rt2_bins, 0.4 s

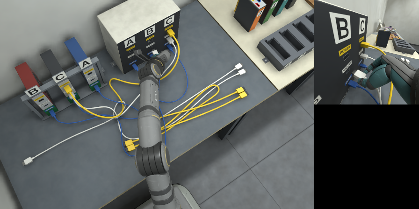R 629 -309 97, 62 -2 -79, -4 -100 0, 8, tips 15 25 104, 13 53 105, 6 38 52. Base. Camera 91 40 1127, 32 -21 -92, -55 -84 0

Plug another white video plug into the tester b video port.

0 131 129 131 130 142 137 255 128 128 128 128 128 128 128 128 128 128 128 128
